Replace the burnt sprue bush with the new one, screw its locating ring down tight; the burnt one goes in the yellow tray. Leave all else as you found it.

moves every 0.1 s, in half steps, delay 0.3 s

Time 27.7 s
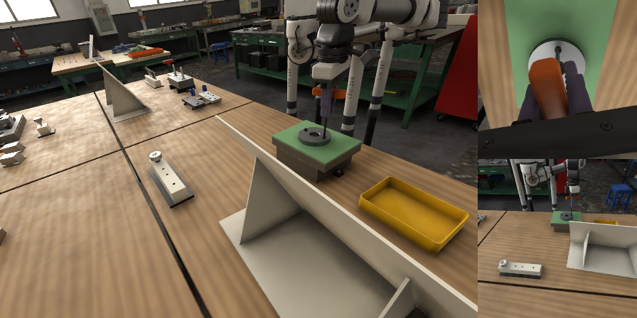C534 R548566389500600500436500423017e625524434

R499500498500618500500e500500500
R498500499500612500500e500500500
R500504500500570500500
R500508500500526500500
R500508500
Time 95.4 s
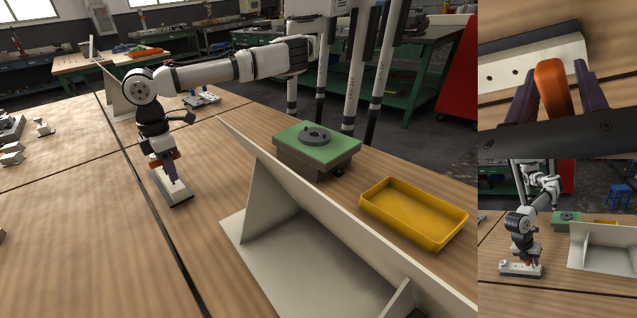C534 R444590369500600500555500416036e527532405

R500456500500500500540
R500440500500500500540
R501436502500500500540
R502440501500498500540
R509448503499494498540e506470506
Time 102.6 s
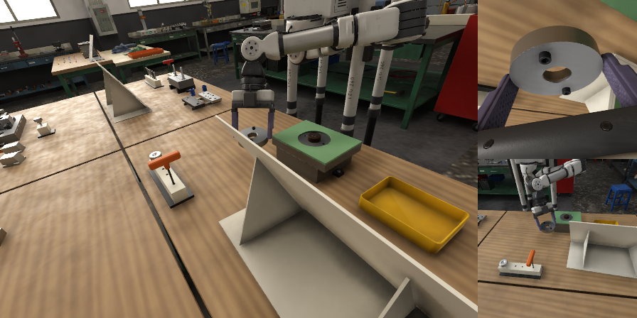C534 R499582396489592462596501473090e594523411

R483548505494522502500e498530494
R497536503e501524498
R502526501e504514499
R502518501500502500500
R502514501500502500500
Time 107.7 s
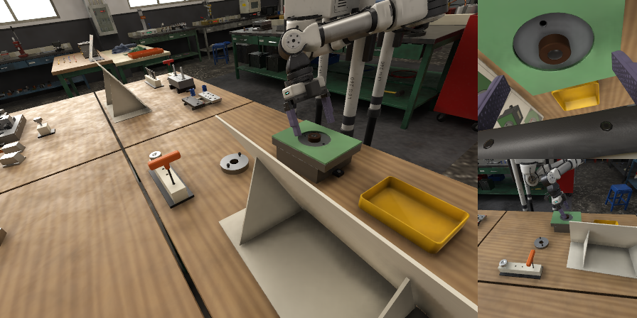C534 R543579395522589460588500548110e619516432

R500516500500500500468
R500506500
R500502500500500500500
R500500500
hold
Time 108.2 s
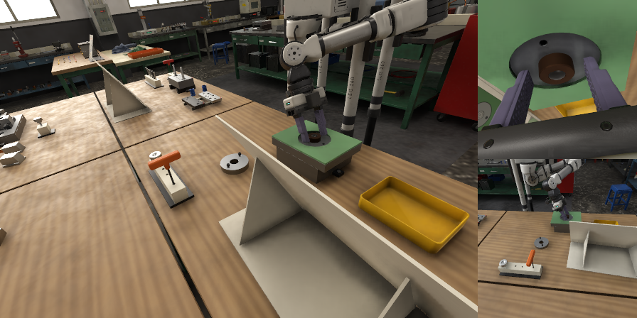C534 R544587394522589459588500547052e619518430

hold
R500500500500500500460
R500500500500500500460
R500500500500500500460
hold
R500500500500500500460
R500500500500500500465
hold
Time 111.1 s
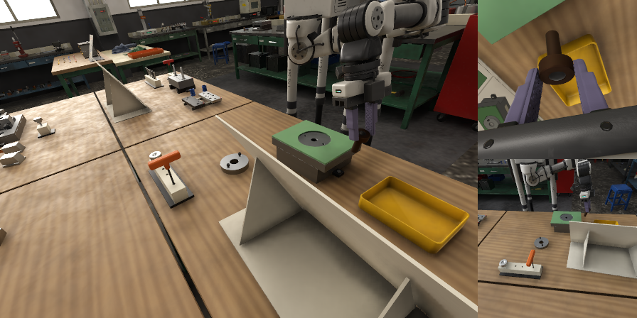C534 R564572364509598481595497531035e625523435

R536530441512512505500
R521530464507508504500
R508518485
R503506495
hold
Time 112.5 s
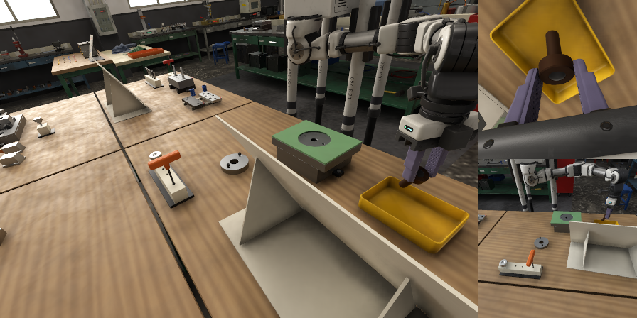C534 R579582339500600499599500516035e616533423

R499508498502502499500
R499526498
R499540496
R499546496e499518496
R499542496e499514498
R499532496
R500522492
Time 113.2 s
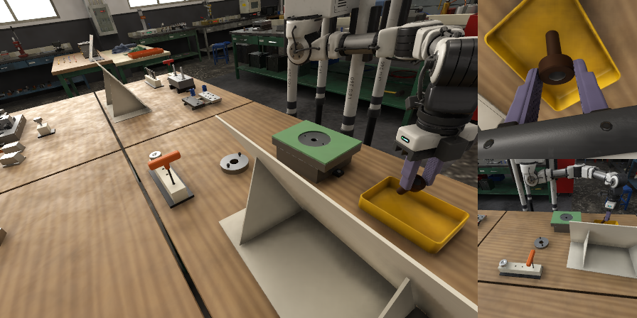C534 R579588339500600500599500515035e615535422

R502516485
R504512480
R502516480
R503520482
R504524484
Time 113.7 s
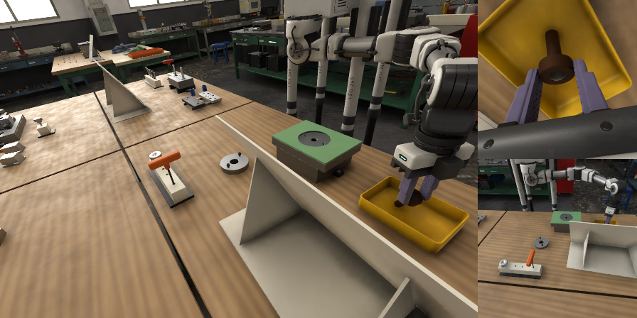C534 R579595337500600500599500515035e614539420

R502528487
R501532491
R500526494
hold
hold
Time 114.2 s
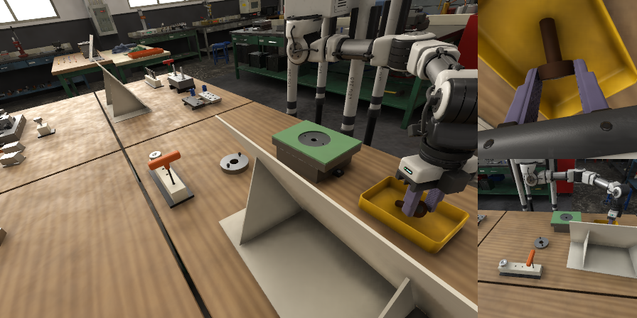C534 R579600332500600500599500515035e610541417

hold
R500500500
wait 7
R500500500500500500521
hold
hold
hold
hold
hold
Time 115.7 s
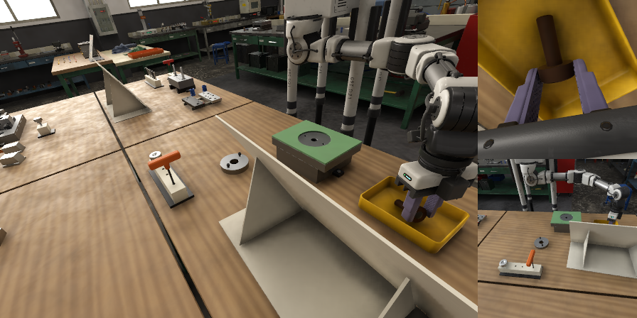C534 R579602331500600500599500515035e609543417

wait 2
R500480500
R500460500
R497448503498502501500
R489448505499504502500
R464456519497510503500e508476506
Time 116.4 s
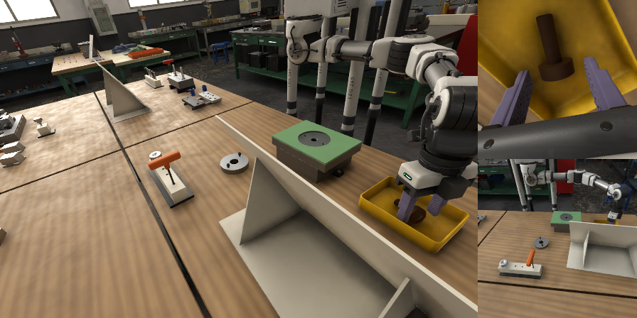C534 R579601331500600500599500515056e610542417

R435462534495516506500e514478512
R413466552494520508500e520486517
R402464563495524510500e520494517
R401464572494526508500e517492516
R403466578492526509500e514494512
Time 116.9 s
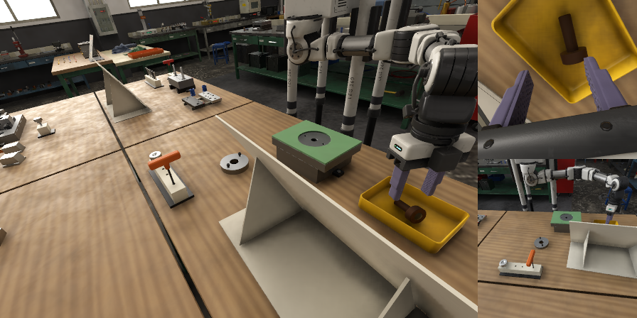C534 R574589334498600498600502509056e612536419

R401468580493526511500e512494511
R401468578493526511500
R398472577490526509500
R395474574490526507500e483496486
R391480567490524507500e473490479
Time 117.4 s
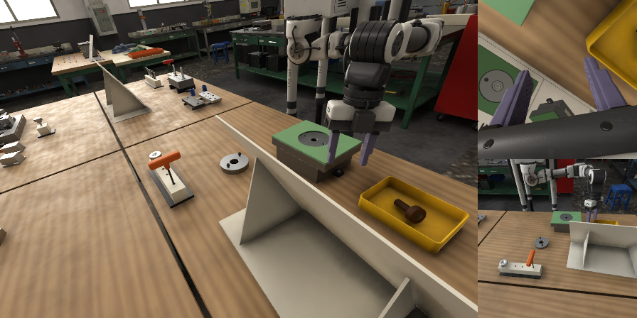C534 R546578354489599491598510484056e616534423

R387484562490524507500e460490471
R383490555490524507500e452494465
R379494549490524507500e437494459
R377500542490522507500e426498456
R376502538489522505500e418498456
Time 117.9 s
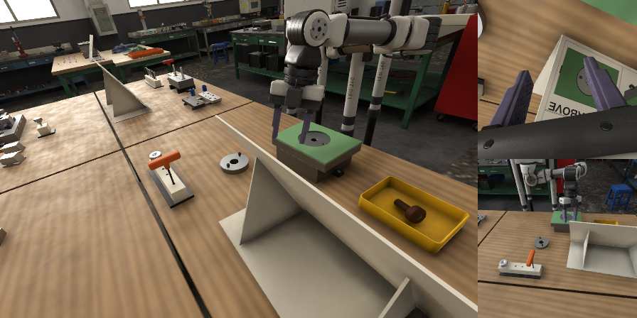C534 R517572373480597485591513461056e610532419

R376506534489522505500e411494460
R375508530489520505500e405496464
R375510528487518506500e401494470
R375510528487520504500
R375510528487520504500
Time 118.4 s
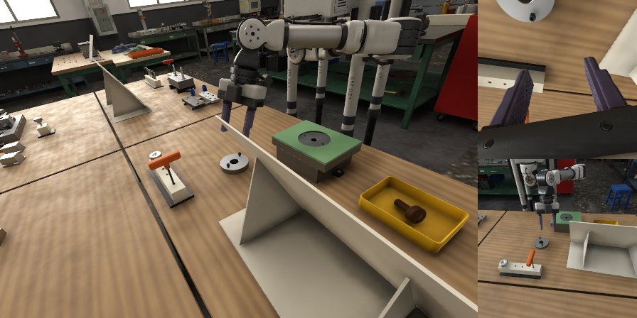C534 R487571383472594480581512443056e590530407

R375512530487520504500e390504488
R376512532487520504500e392500495
R380510532485518505500e396498502
R395512532487516504500e408502507
R415514528489514504500e428504510
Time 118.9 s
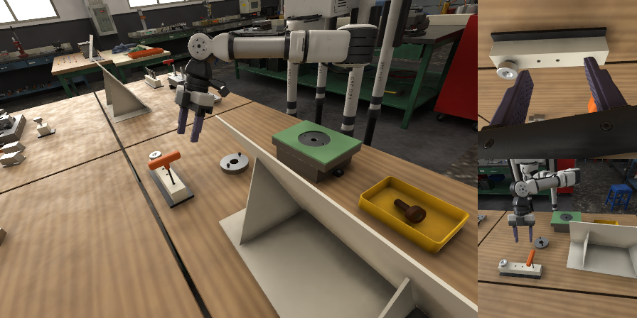C534 R450575392464590476568507427056e561530401

R444520515492510502500
R472522504
R492516500498502501500
hold
hold
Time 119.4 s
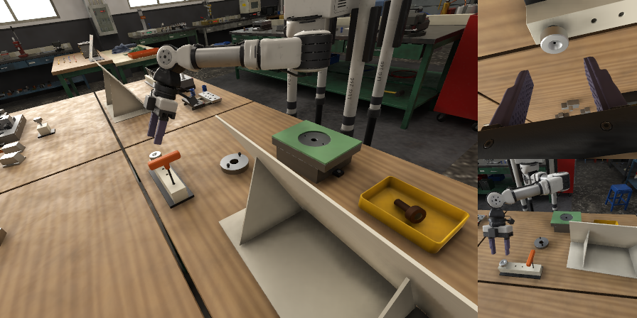C534 R424579400458586472557500418056e539531402

hold
hold
hold
R502502499
hold
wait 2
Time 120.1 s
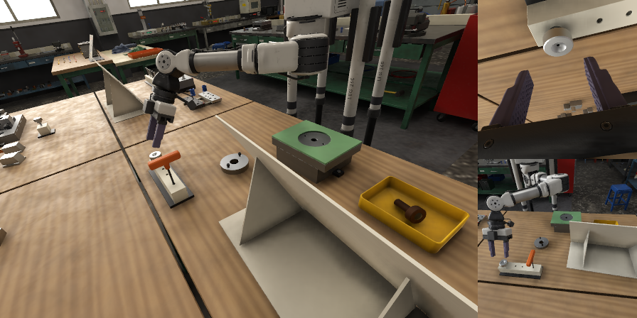C534 R423581400458586471556500417056e538532402

R496514495
R493528490
R492536488
R495534491
R499530496
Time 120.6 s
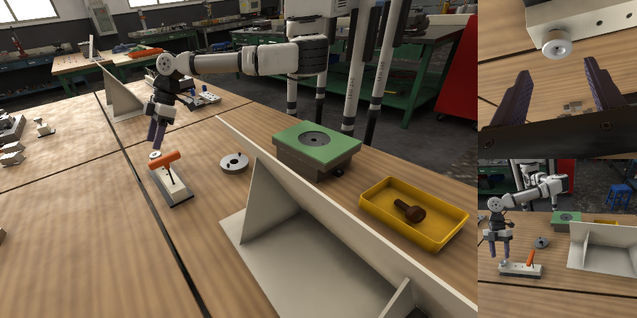C534 R423583399458586471556500417056e538533402

R499526498e502506499
R498516501
hold
R500500500
hold
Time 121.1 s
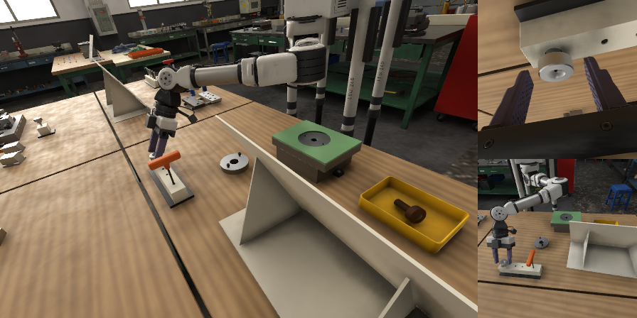C534 R422591397458586471556500417056e537537402

R500500500500500500460
R500500500500500500460
R500500500500500500460
hold
R500500500500500500460
R500500500500500500464
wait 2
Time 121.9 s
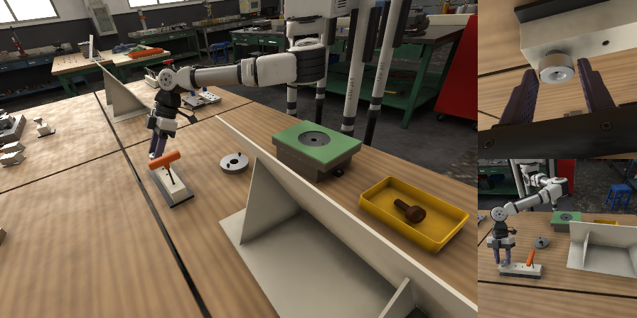C534 R422591398458586471556500417036e537537402

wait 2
R500482500
R500464500
R500454500
R504452501500498500500
R525456499504490499500
R549460497506480498500e529470498
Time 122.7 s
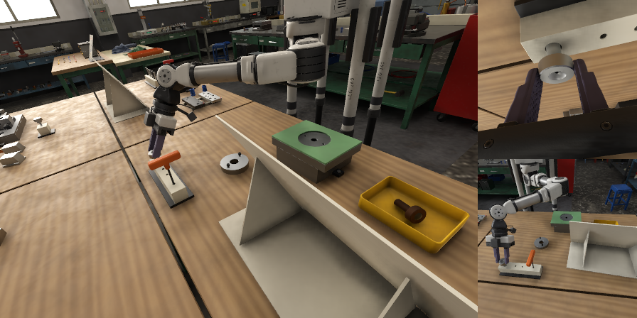C534 R422589398458586471556500417035e537536402

R580466496507470496500e549466496
R605468495509462495500e568466496
R620476497510460493500e579468499
R624480496508458493500e582474502
R624482496506456494500e583476506
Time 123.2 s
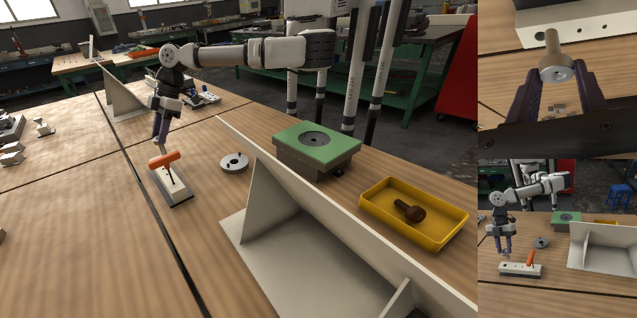C534 R432577397464588469567501426035e543529402

R626484495506456494500e585478510
R627488497505456494500e588476515
R627488497503456495500e587480519
R627490497501456496500e587480526
R627490497499456496500e587484530
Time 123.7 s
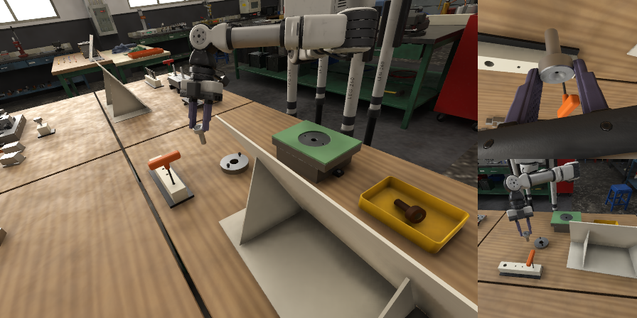C534 R465571396481591464590502457035e566522403

R628492494497456497500e586486536
R628492494497456497500e588486542
R629494496494456495500e588486548
R627496497493458496500e585490553
R625500497491458499500e585494560
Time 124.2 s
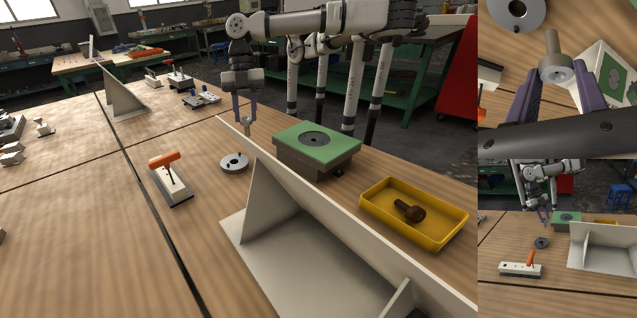C534 R499568395499592460600499496035e590517410

R622502496489458499500e580498563
R604508498489464499500e566502557
R579512499491474499500
R546520499495484497500
R519526500498492499500
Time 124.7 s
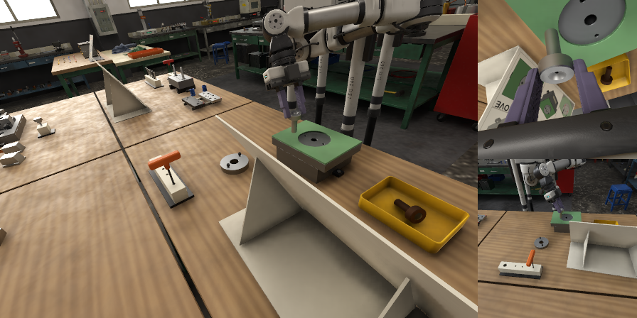C534 R533568394517588456594499535035e613516425

R504518501
R500506500
hold
hold
R499506498
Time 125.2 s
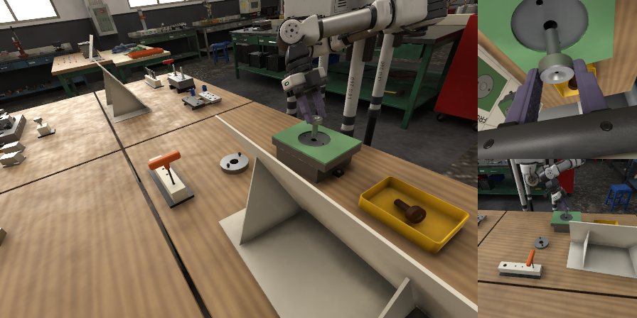C534 R544573394524586455588500547035e620518431

R501514498
R501514498
R500512500
R500510500
R501512502
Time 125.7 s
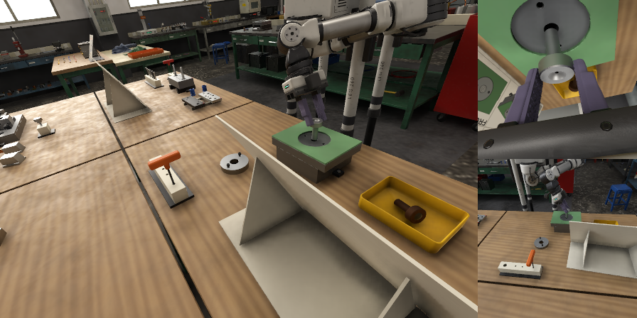C534 R544575394524586455588500547035e620519431

R500514500
hold
hold
R502504499
R502496499e499492504
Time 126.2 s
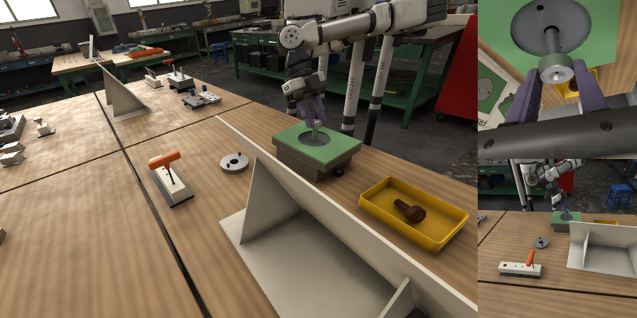C534 R544575394524585454588500547035e620519430

R502486499
R500480500
R500486500
hold
hold
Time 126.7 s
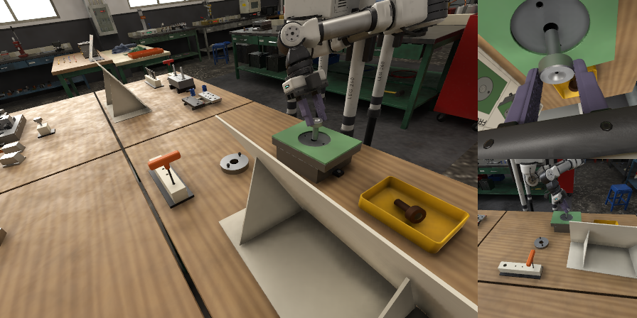C534 R544574394524586455588500547035e620518431

hold
R499506502
R497514505
R497514505
R499512502
R500512500
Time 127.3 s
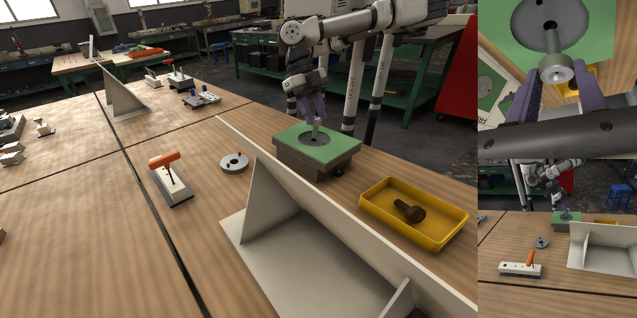C534 R544574394524586455588500547035e620518431

R500510500
R500506500
hold
hold
hold
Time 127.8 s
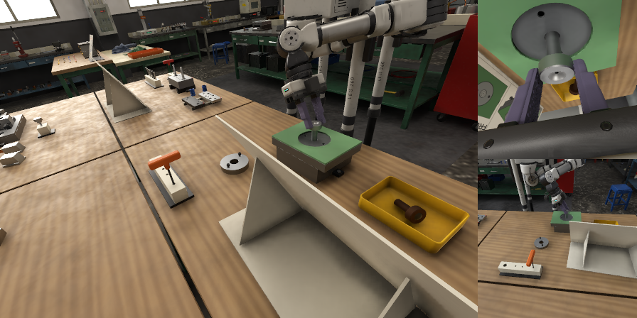C534 R544577394524586455588500547035e619520430

R500514500
R500528500
R500536500e498512494
R501534502e501510496
R501526502e501510496
R501518502e499508496
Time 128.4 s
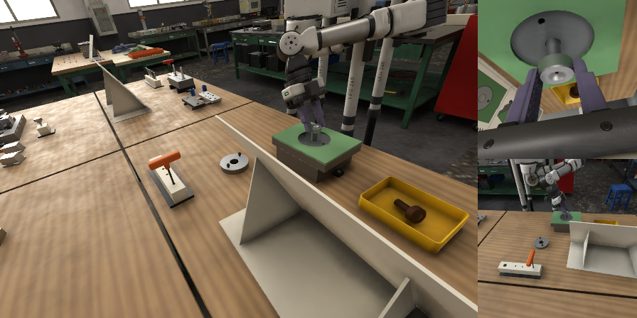C534 R544580394524586455588500547035e619521429

R500510500e499504498
hold
hold
hold
R498502501502500499519
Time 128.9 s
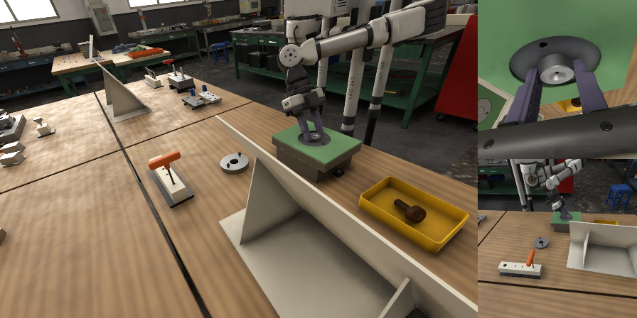C534 R544587394524586455588500547035e619523428

hold
hold
hold
hold
hold
R500492500
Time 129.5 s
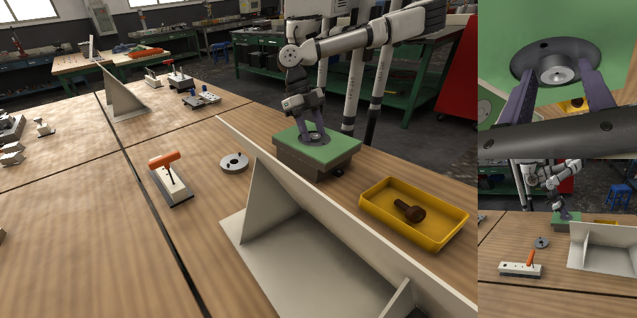C534 R544587394524586455588500547052e619524428

R500478500
R502468499
R502464499
R500474500
R500488500
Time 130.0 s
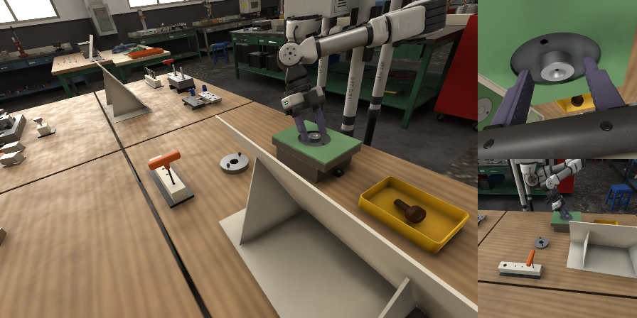C534 R544585394524586456588499547054e619523428

hold
hold
hold
R496486499500504500540
R485472500502510501540e497484503
R457476503507522502540
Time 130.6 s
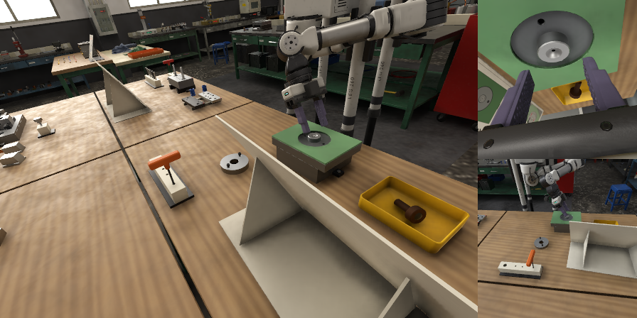C534 R544579394524586456588499547054e619521430

R426490506511536501540
R400504508513550500540
R383514508511560501500e439518445
R378520510509562501500e436516446
R380524510505564503500e437522452
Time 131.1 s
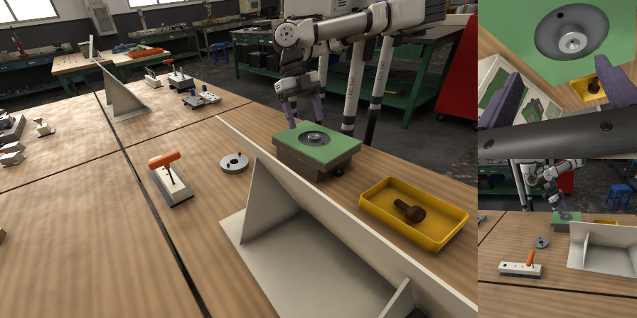C534 R537575395518588456593499536077e616519426

R379530508501564504500e442530455
R383538507499564504500e442538459
R393544506495560506500e446540466
R409548505494554506500e461544474
R444548500494538506500e481536487
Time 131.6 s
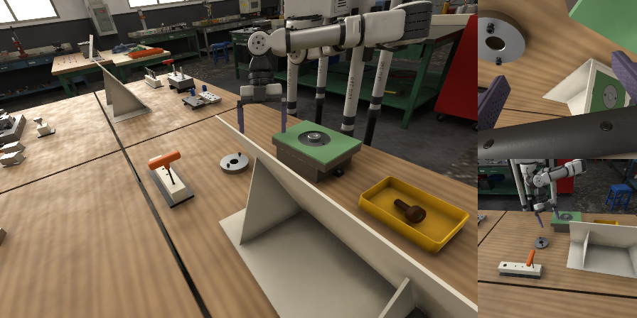C534 R503581397491591460597499475109e599525412

R475542499495522504500
R491524499
hold
hold
hold
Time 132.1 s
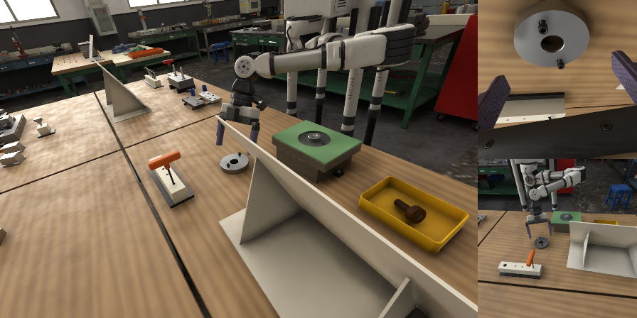C534 R483593398472589464579500439109e589534406

R499516498
R496530495
R496536495
R497536497
R499532498
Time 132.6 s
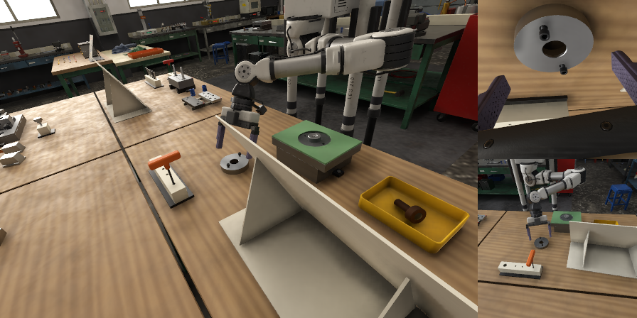C534 R483596397472589464579500438109e589536406

R500526500
R500516500
hold
hold
hold
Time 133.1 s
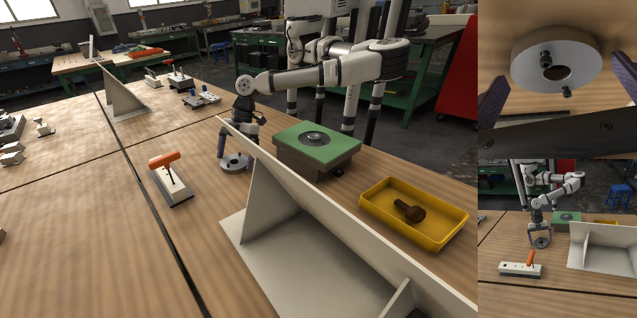C534 R482604397472589464579500438109e588541405

R502500499502502499460
R502500499500502500460
R500500500500500500460e500496500
Re496494499
R500500500500500500460
R500498500500500500490
